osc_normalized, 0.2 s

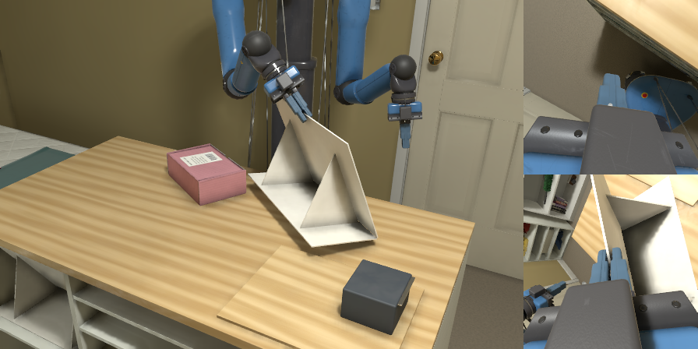R 586 103 301, 33 62 -71, 41 -77 -49, 7. L 365 390 154, 22 14 -97, 1 -99 -14, 0. Base. Camera 1829 190 737, -89 -14 -44, -16 99 0

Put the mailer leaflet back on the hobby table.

[-0.035, 0.113, -0.003, -0.004, -0.002, 0.398, 1.00, 0.000, 0.000, 0.000, 0.000, 0.000, 0.000, 1.00, 0.000, 0.000, 0.000]
